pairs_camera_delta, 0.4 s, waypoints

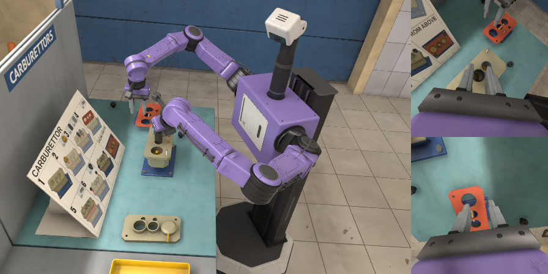R -285 -114 1428, -8 76 64, -100 -7 -4, 40. L -173 -31 1223, -41 22 88, 84 -29 46, 28. Base. Camera 929, 8 -77 -64

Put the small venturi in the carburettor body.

R: position x=+0 y=+0 z=+0 | L: position x=-1 y=+6 z=+5 rotation rx=+0.3 ry=+0.1 rz=+0.0 grip=-10 | base forward=+0 left=+0 turn_left=+0.0
